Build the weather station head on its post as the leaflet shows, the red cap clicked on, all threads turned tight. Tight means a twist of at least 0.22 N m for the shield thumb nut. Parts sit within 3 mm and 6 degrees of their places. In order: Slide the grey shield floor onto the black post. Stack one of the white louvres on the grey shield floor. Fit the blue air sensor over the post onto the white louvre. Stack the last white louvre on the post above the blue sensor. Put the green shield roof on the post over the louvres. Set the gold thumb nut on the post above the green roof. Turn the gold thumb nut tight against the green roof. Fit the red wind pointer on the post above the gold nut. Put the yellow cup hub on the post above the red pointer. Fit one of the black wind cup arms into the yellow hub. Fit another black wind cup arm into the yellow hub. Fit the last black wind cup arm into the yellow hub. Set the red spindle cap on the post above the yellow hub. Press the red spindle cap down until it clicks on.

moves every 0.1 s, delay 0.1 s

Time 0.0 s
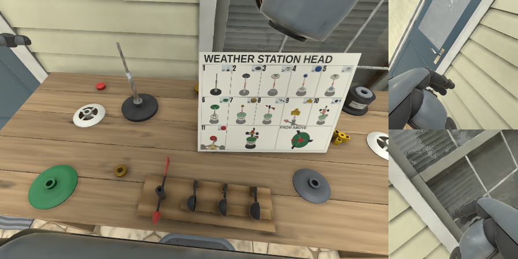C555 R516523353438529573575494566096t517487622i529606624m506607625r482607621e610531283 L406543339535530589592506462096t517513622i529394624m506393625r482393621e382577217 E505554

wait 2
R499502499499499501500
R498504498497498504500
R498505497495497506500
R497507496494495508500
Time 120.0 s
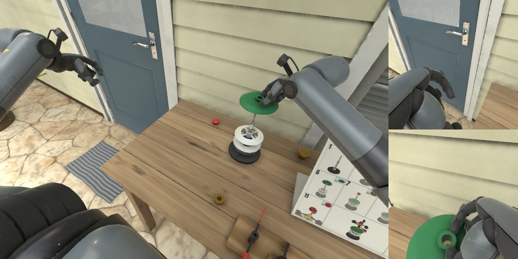C544 R559590380447583518547511587012t517526608i525564610m506545564r486543557e590571263 L417579395556582509529491405024t517482607i526426609m506457575r487460567e388569282 E536544

R500529500
R500532500
R500533499e499512496
R501530499
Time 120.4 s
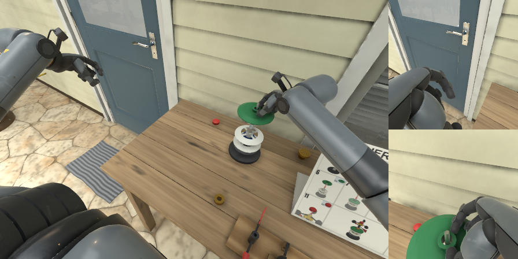C544 R558603380447583518547511588012t517526608i525564610m506545564r486543557e589576261 L417579395556582509529491405024t517482607i526426609m506457575r487460567e388569282 E536544

R501525500
R500516500
R500510499
R500506500
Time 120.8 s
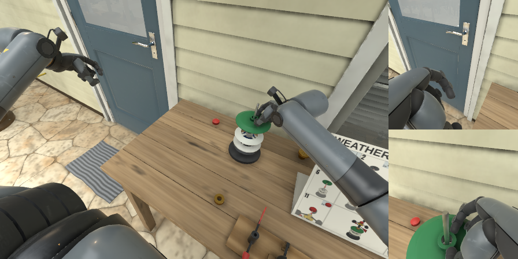C544 R559612380447583518547511587012t517526608i525564610m506545564r486543557e588580260 L417579395556582509529491405024t517482607i526426609m506457575r487460567e388569282 E536544

R500505500
R500505500
R500504500
R500502499
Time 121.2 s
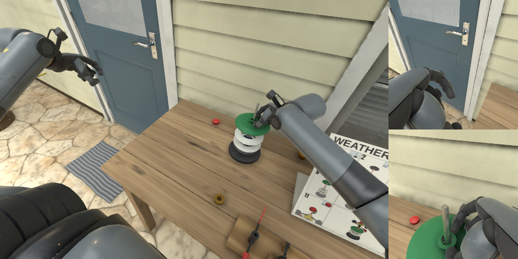C544 R559615381447583518547511587012t517526608i525564610m506545564r486543557e588581260 L417579395556582509529491405024t517482607i526426609m506457575r487460567e388569282 E536544

hold
hold
hold
R500506500
R500512500
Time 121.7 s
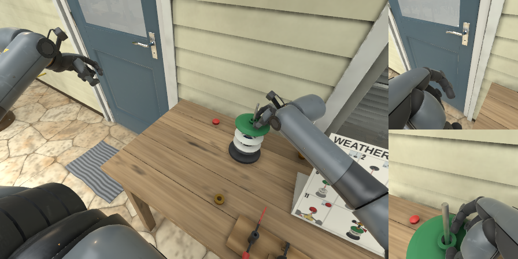C544 R559615380447583518547511587012t517526608i525564610m506545564r486543557e588581260 L417579395556582509529491405024t517482607i526426609m506457575r487460567e388569282 E536544

R500515500
R501515500
R500512500
R499508500
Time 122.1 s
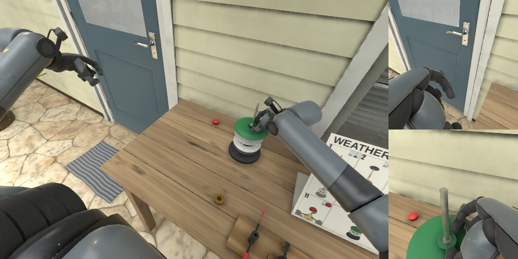C544 R559621380447583518547511587012t517526608i525564610m506545564r486543557e586583259 L417579395556582509529491405024t517482607i526426609m506457575r487460567e388569282 E536544

R500506500
R500505499
R500503499
hold
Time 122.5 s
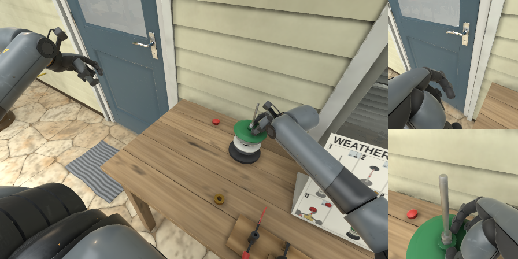C544 R559624380447583518547511587012t517526608i525564610m506545564r486543557e586584259 L417579395556582509529491405024t517482607i526426609m506457575r487460567e388569282 E536544

hold
Rt501503498i499495498 Lt500503501i500497500
Rt501501499i500498499 Lt500506504i500494504
Rt500499500i500501500 Li500494503
Rt500498500i500502500
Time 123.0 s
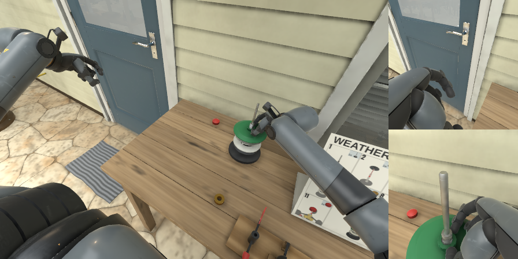C544 R559624380447583518547511587012t517526608i525564610m506545564r486543557e586585259 L417579395556582509529491405028t517484609i527423610m506457575r487460567e388569282 E536544

Rt500497500i500502500
Rt500496500i501506500m500499502r500499502
Rt500492500i501509499m500499505r500499505
Rt500495500m500500506r500499505
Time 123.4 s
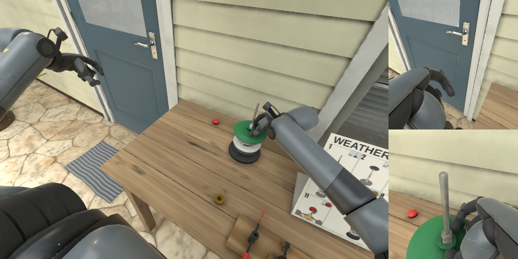C544 R559624380447583518547511587017t517522608i526568610m506545565r487542558e586585259 L417579395556582509529491405033t517488611i527420612m506457575r487460567e388569282 E536544

Rm500500506r500499505
Rm500500505r500499504
Rm500499504r500499504
Rr500499503
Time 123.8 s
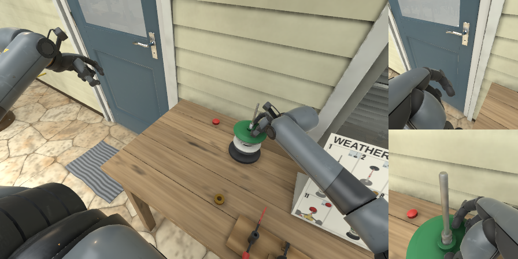C544 R559624380447583518547511587024t517518608i526574609m506544572r487541564e586585259 L417579395556582509529491405033t517488611i527420612m506457575r487460567e388569282 E536544

Rm500500502
R500499500
R501497500 L502501499
R504489498 L511508494
R508481494 L522517487
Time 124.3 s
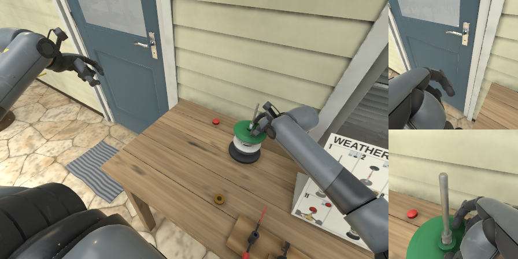C544 R559624380447583518547511587024t517518608i526574609m506544575r487540567e586584259 L417579395556582509529491405033t517488611i527420612m506457575r487460567e388569282 E536544

R517478488 L532524483500500501500
R527478483500501500500e524494485 L539527481
R533474479500505500500 L541529481500500501500
R535468478500509501500 L541530482500500501500
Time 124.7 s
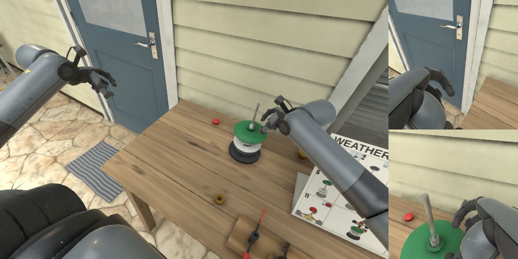C544 R564616377447583519548511587024t517518608i526574609m506544575r487540567e593583255 L427587390555583509529491405033t517488611i527420612m506457575r487460567e388573276 E536544

R534464478500512501500 L541531481500500501500e501506492
R533463479500513500500 L541530481500500501500e501505494
R534464478500514500500 L540529481500501501500
R535467476500515500500 L540529480500501501500
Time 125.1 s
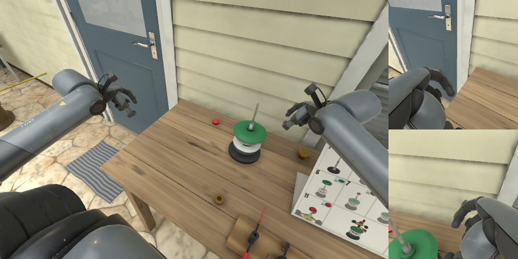C544 R581600367451582528562510578024t517518608i526574609m506544575r487540567e603581246 L447602381553584509530492405033t517488611i527419612m506457575r487460567e388577272 E536544

R537472472500515500500 L541529480500501501500
R537476469500515500500 L541529480500501501500
R538481466500515500500e517496472 L540529479500502501500e506513506
R537485463500514500500e516496469 L540528478500502501500e508514508
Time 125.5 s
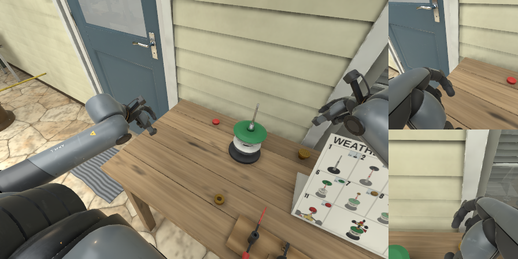C544 R597588355459582539578510562024t517518608i526574609m506544575r487540567e610579236 L465615372552585509528493404033t517488611i527419612m506457575r487460567e391583273 E536544

R536489461500514500500e513499467 L540527477500501501500e511518508
R535491459500514500500e510500466 L540526476500501501500e513521508
R533493457500515500500e509500465 L539525473e516522506
R531494456500515500500e507499464 L539523471499500501500e517523505
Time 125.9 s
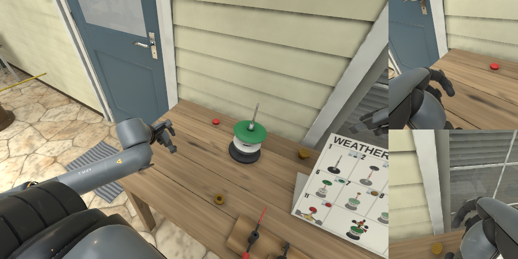C544 R613582339468582547589509544024t517518608i526574609m506544575r487540567e616578221 L483627362551586508527493404033t517488611i527419612m506457575r487460567e395590276 E536544

R530496455500514500500 L537521468499499502500e518524503
R530498454500515500500 L536519464e519525500
R529499454499516500500 L533516460500498501500e519524495
R529500455500516500500 L530514458500497501500e520523492
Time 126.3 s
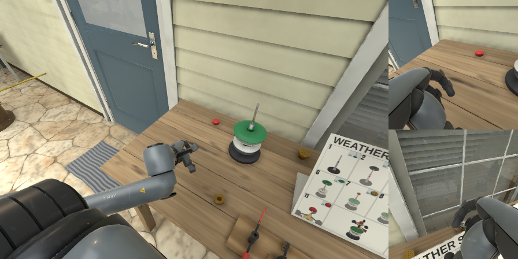C544 R625580322478582553596509526024t517518608i526574609m506544575r487540567e618578205 L497635351549587508528493404033t517488611i527419612m506457575r487460567e403601277 E536544

R529500456500517500500 L527514458500497501500e520521489
R529500458500517500500 L523515458499497501500e519518487
R526498465500514500500 L517517464499497501500e515513487
R521497474499511500500 L511520473500497501500
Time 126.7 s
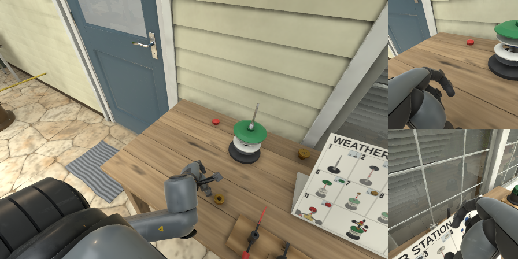C544 R638580303492582557600509502024t517518608i526574609m506544575r487540567e617577190 L510642333547588510532494406033t517488611i527419612m506457575r487460567e412610273 E536544

R512498486499507500500 L506522484
L502520492
L500512498499500500500
L500504500
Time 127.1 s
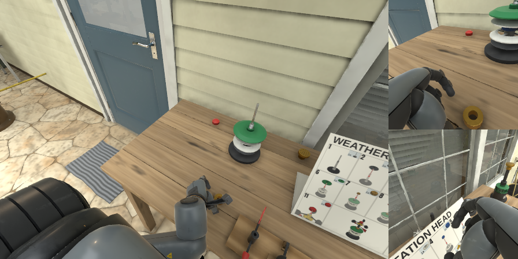C544 R646579293499582558599509488024t517518608i526574609m506544575r487540567e616576185 L514651322545588512536494407033t517488611i527419612m506457575r487460567e415613269 E536544

hold
hold
L508504502t500499500i500501500
L515508504t500496499i499505499m500500499r500500499
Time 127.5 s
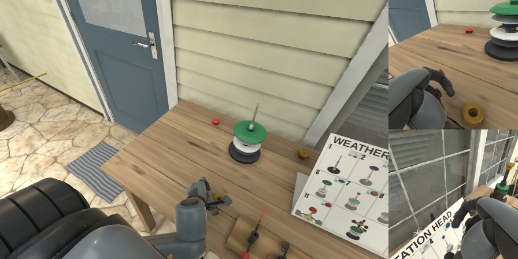C544 R646579293500582558599509488024t517518608i526574609m506544575r487540567e616576185 L515652322545588511536494407033t517488611i527420612m506457575r487460567e415613268 E536544

L516512504t500499500i500501500m500500501r500500501
L513514503501500500500t501496499i500504499m500500499r500500499e512507507
L508513502t501493499i500506498m500500497r500500497
L504510501t500491498i499509497r500500497
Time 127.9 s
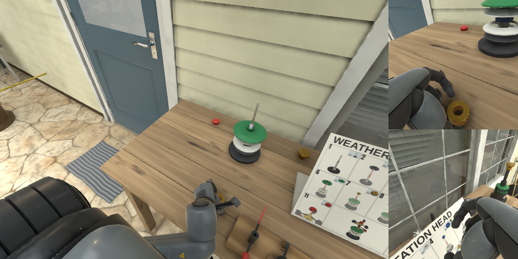C544 R646579293500582558599509488024t517518608i526574609m506544575r487540567e616576185 L521658324545588512536494407029t517485611i527423611m506456574r487460566e421616271 E536544

L501505500t499502497i500497498m500500501r500500501
Lt499505498m500500503
L500500500t500506499
Li500498500
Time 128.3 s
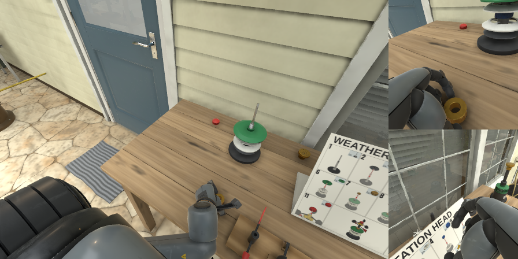C544 R646579293500582558599509488024t517518608i526574609m506544575r487540567e617576185 L521660324545588512536494407026t517482608i527424609m506457574r487460566e422617271 E536544

Lt501498500i500503500
Lt500495500i499505500
hold
Lt500496500i500505500
Lt500497500i500505500
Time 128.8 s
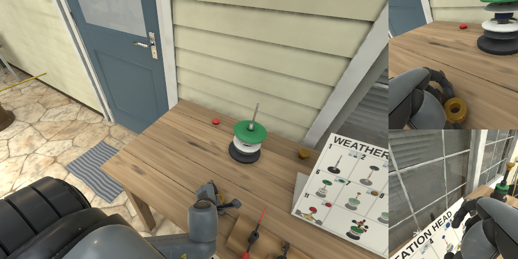C544 R646579293500582558599509488024t517518608i526574609m506544575r487540567e617576185 L522660324545588512536494407024t517481608i526426609m506456575r487460566e422617271 E536544

Li500505500
Lt500498500i500505500
Lt500502500i500501500
Lt500498499i500503499m500500499r500500499
Lt501494498i500506497m500500497r500500497
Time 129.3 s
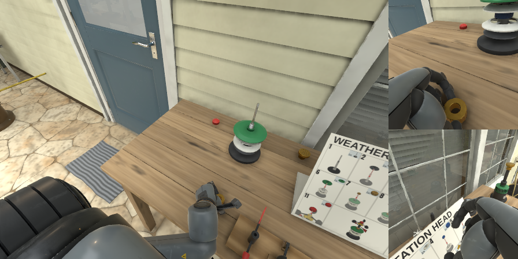C544 R646579293500582558599509488024t517518608i526574609m506544575r487540567e617576185 L522659324545588512536494407019t517479608i526431609m506456575r487460566e422617271 E536544

Lt501491497i500508496
Lm500500497r500500497
Lt501491498i499510497m500500497r500500497
Lm500500497r500500497
Lm500500497r500500497
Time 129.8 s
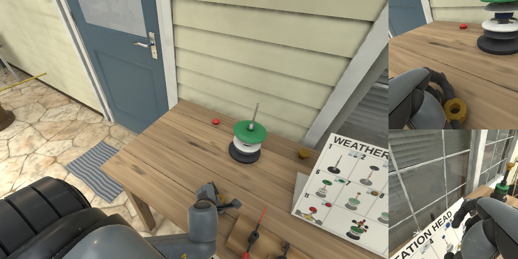C544 R646579293500582558599509488024t517518608i526574609m506544575r487540567e616576185 L522660324545588512536494407017t517477607i526432609m506456571r487460563e422617271 E536544

Li499510496m500500497r500500497
L500497500
L500494500m500500497r500499498
L500490500
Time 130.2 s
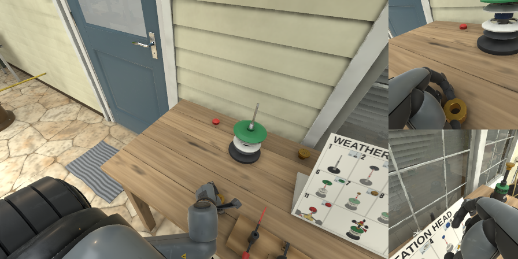C544 R646579293500582558599509488024t517518608i526574609m506544575r487540567e616576185 L522659324545588512536494407017t516477608i526432609m506456567r487460559e422617271 E536544

L500486501
L501478503500501500500m500499498r500499499
L504470508500503500500e503500511
L508463516500506500500e506500520
